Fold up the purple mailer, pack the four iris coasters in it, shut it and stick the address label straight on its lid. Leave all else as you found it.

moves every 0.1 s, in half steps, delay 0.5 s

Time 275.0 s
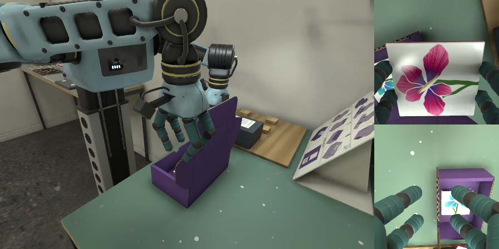C527 R499550327505599510422498563030t519477631i519523631m481523631r481477631e420505324 L519572386500600501584499555090t519552631i519446632m481447632r481553632e532531457

hold
hold
hold
L499500502
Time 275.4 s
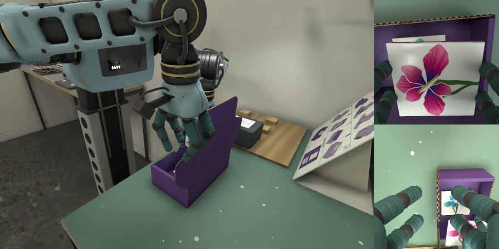C527 R498550327505599510422498563030t519477631i519523631m481523631r481477631e420505324 L508575367500600502566499575090t519552631i519446632m481447632r481553632e522531440

hold
hold
hold
L502500505
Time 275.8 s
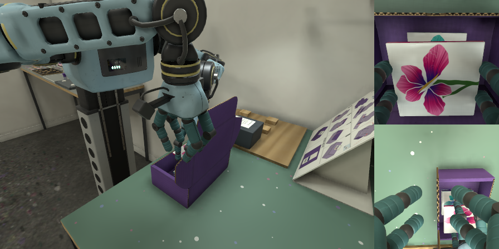C527 R499550327505599510422498563030t519477631i519523631m481523631r481477631e420505324 L506579364501600501563499578090t519552631i519446632m481447632r481553632e521532439

hold
hold
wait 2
L501522503
L501544503
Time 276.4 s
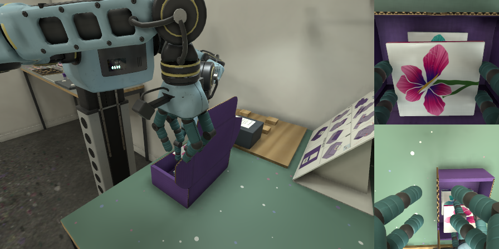C527 R498550327505599510422498563030t519477631i519523631m481523631r481477631e420505324 L507579364501600500563500578090t519552631i519446632m481447632r481553632e521532439

L501560503
L499560502
L499556502
L499548502
L499536504
